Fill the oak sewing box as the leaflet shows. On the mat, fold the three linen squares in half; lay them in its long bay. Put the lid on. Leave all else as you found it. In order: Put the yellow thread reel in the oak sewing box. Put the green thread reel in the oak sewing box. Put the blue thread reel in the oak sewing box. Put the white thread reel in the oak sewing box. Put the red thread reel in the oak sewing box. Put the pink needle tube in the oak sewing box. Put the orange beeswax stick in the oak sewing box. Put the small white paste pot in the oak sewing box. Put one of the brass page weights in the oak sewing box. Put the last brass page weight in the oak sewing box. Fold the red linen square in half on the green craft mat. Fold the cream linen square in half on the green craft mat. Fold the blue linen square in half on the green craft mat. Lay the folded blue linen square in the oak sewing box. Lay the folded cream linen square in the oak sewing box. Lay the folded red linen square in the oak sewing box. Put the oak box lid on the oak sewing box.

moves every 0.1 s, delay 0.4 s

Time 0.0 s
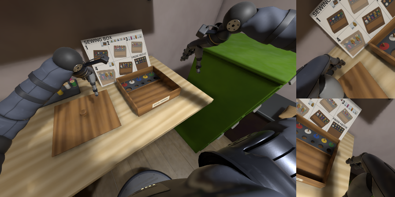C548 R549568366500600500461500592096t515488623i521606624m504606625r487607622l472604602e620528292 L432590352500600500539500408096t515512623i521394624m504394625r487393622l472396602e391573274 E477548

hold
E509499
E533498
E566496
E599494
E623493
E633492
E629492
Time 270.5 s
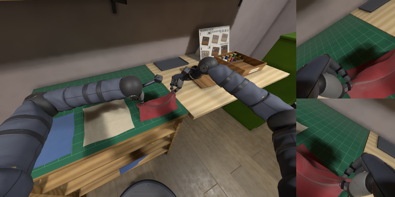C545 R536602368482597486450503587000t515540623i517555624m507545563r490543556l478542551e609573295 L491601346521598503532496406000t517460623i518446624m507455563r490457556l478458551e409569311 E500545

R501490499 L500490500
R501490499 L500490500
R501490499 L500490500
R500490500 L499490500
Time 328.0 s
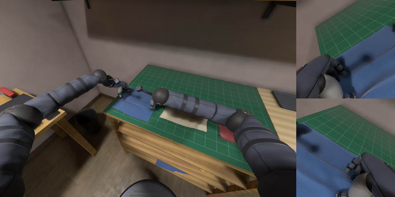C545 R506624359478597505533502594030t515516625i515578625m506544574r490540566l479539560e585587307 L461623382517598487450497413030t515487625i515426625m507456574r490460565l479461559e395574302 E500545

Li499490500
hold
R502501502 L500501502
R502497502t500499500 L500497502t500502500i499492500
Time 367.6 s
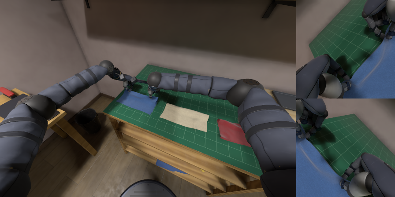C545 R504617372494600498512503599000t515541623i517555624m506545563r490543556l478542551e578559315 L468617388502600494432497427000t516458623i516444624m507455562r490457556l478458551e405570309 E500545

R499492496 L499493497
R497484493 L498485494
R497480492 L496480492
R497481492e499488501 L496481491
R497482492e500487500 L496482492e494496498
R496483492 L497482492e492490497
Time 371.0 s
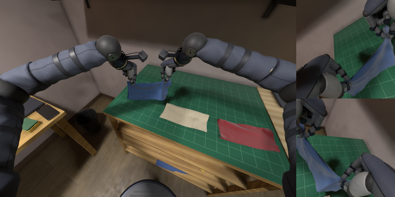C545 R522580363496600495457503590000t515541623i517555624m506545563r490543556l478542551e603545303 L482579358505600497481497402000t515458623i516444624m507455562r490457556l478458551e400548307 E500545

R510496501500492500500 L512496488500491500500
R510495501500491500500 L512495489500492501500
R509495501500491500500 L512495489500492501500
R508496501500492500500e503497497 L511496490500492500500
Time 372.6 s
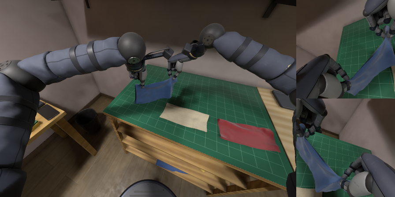C545 R530575364498600495434502575000t515542623i517555624m506545563r490543556l478542551e607546299 L493575348505600498508497400000t514458623i516444624m507455562r490457556l478458551e413542313 E500545

hold
hold
hold
hold
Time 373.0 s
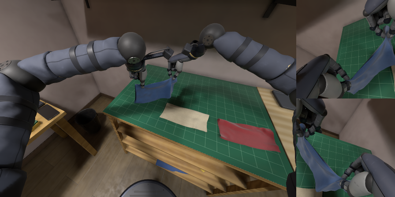C545 R530575364497600495435503576000t515542623i517555624m506545563r490543556l478542551e607546299 L493575348505600498508497400000t514458623i516444624m507455562r490457556l478458551e413542313 E500545

hold
hold
hold
hold
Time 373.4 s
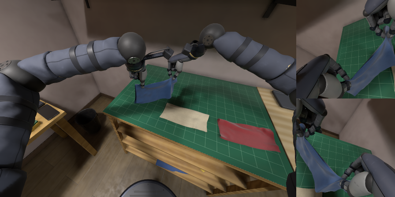C545 R530575364497600495435503576000t515542623i517555624m506545563r490543556l478542551e607546299 L493575348505600498508497400000t514458623i516444624m507455562r490457556l478458551e413542313 E500545

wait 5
B500500499
B500500495
B500500489
B500500483
B500500477
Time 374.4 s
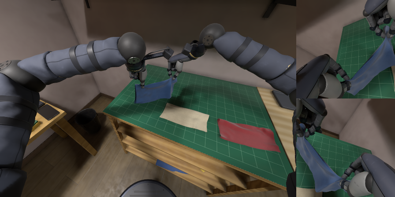C545 R530575364498600495435503576000t515542623i517555624m506545563r490543556l478542551e607546299 L493575348505600498508497400000t514458623i516444624m507455562r490457556l478458551e413542313 E500545

L501500499 B500500472
R501500500 B500500467
B500500463
B500500458
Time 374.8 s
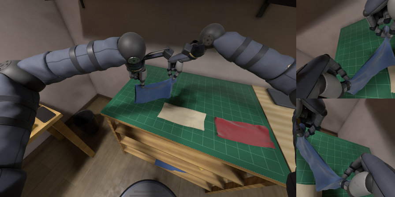C545 R530575364498600495435503576000t515542623i517555624m506545563r490543556l478542551e607546300 L493575348506600498508497400000t514458623i516444624m507455562r490457556l478458551e412542312 E500545

R501499499 B500500453
L501499500 B500500448
B500500444
R501500500 B500500440
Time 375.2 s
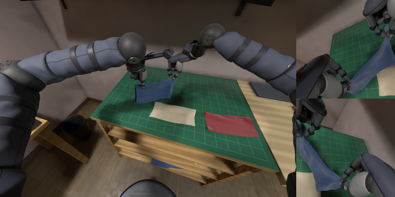C545 R530576364498600495435503576000t515542623i517555624m506545563r490543556l478542551e606546301 L493575348505600498508497400000t514458623i516444624m507455562r490457556l478458551e412542312 E500545

B500500436
B500500432
B500500429
B500500426
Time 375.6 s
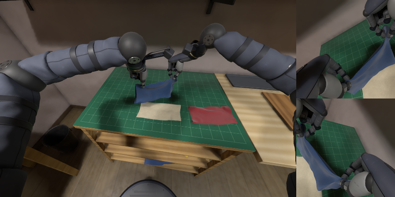C545 R530575364498600495435503576000t515542623i517555624m506545563r490543556l478542551e606546301 L493575348505600498508497400000t515458623i516444624m507455562r490457556l478458551e411542311 E500545

B500500423
B500500420
R501500499 L501500499 B500500418
B500500416
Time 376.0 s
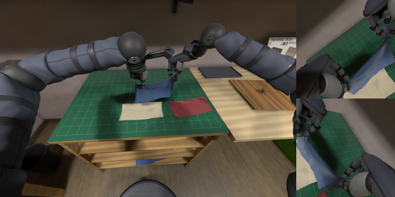C545 R531575364497600494435503576000t515542623i517555624m506545563r490543556l478542551e605546302 L493575348505600498508497400000t515458623i516444624m507455562r490457556l478458551e411542311 E500545

B500500415
B500500414
B500500413
B500500412
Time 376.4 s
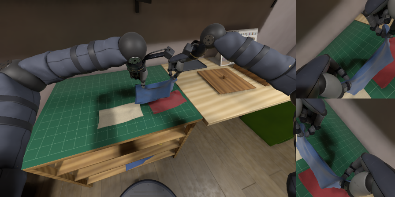C545 R531576363498600494435503576000t515542623i517555624m506545563r490543556l478542551e605546302 L493575348505600498508497400000t515458623i516444624m507455562r490457556l478458551e411542310 E500545

B500500412
B500500412
B500500413
B500500414
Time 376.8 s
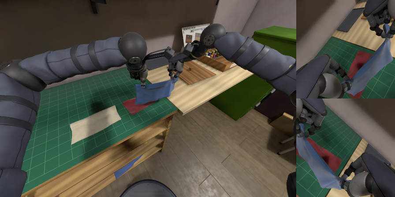C545 R531576363497600494435503576000t515542623i517555624m506545563r490543556l478542551e605546302 L493575348505600497508497400000t515458623i516444624m507455562r490457556l478458551e411542310 E500545

B500500415
B500500417
B500500419
B500500421
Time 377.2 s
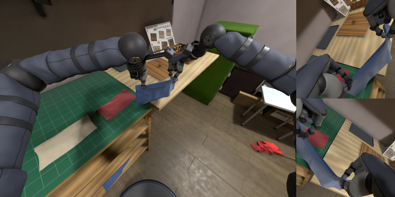C545 R531576363497600494435503576000t515542623i517555624m506545563r490543556l478542551e605546302 L493575348505600497508497400000t516458623i516444624m507455562r490457556l478458551e411542310 E500545

L499500500 B500500424
B500500427
B500500430
R499499500 B500500433
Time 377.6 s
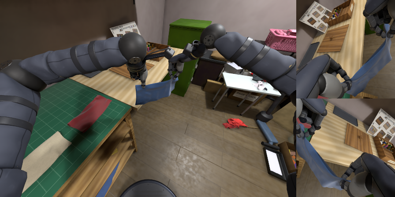C545 R531576363497600494435502576000t515542623i517555624m506545563r490543556l478542551e608546299 L493575348505600498508497400000t516458623i516444624m507455562r490457556l478458551e414542313 E500545

B500500437
B500500441
B500500446
B500500450
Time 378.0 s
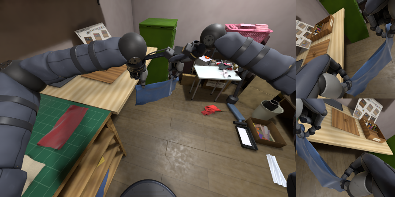C545 R531576363497600494435502576000t515542623i517555624m506545563r490543556l478542551e606546301 L493575348505600498508497400000t516458623i516444624m507455562r490457556l478458551e411542311 E500545

R499500500 B500500455
B500500460
L499499500 B500500465
B500500469
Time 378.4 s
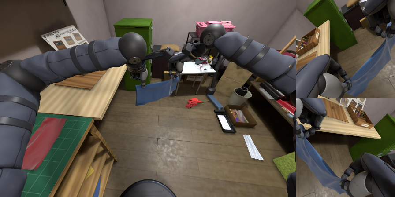C545 R531575364497600495435502576000t514542623i517555624m506545563r490543556l478542551e606546301 L493575348505600498508497400000t516458623i516444624m507455562r490457556l478458551e412542311 E500545

B500500474
L499500499 B500500480
R499500500 B500500486
R498500500 L498500500 B500500491
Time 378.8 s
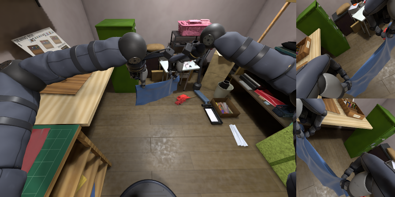C545 R531575364497600495435502576000t514542623i517555624m506545563r490543556l478542551e607546300 L493575348505600498508497400000t516458623i516444624m507455562r490457556l478458551e412542312 E500545

hold
B503500500
B508500501
B514500501
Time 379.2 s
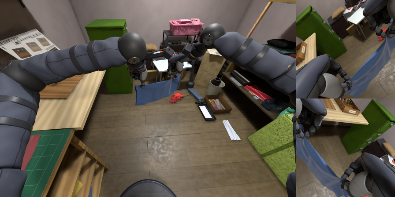C545 R530575364497600495435502576000t514542623i517555624m506545563r490543556l478542551e607546299 L493575348505600498508497400000t516458623i516444624m507455562r490457556l478458551e413542313 E500545

B520500500
B526500500
B532500500
B537500500
